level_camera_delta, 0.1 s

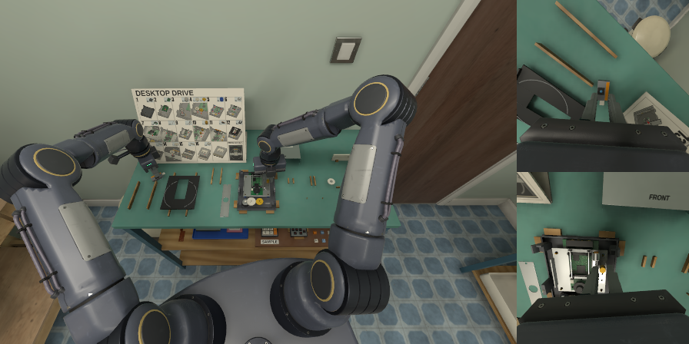R 39 687 454, 0 100 0, 99 0 14, 15. L -411 685 488, -1 100 0, -57 0 82, 19. Base. Head -15 54. Camera 724, 0 82 58, 100 0 0

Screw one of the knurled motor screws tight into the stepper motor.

R500500500500500500485 L500500500 B500500500
